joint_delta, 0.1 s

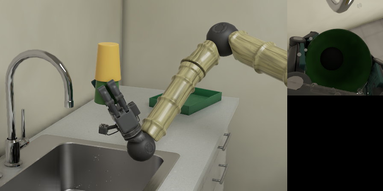R joints 111 47 39 111 -72 101 -26, 767 -238 266, 45 21 87, -42 91 0, 72. Torso joints 616. Camera 504 1054 598, 11 -96 -26, -99 -12 3

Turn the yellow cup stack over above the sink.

R500500500500500500500493
